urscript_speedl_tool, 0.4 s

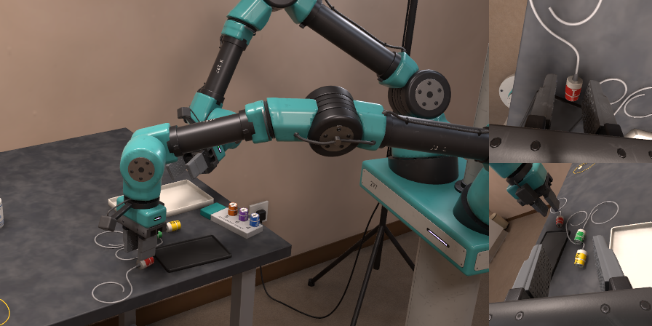R -100 759 1619, -50 22 -84, -77 33 55, 50. L -167 819 1367, -4 100 -3, -73 0 68, 32. Camera 875, 2 41 91, 100 -5 0

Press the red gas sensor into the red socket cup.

speedl(in_tool([0.000, 0.000, 0.000, 0.00, 0.00, 0.00]), a=5) # right
rq_move(120) # right
speedl(in_tool([0.003, -0.131, -0.145, 0.00, 0.01, 0.01]), a=5) # left
rq_move(120) # left
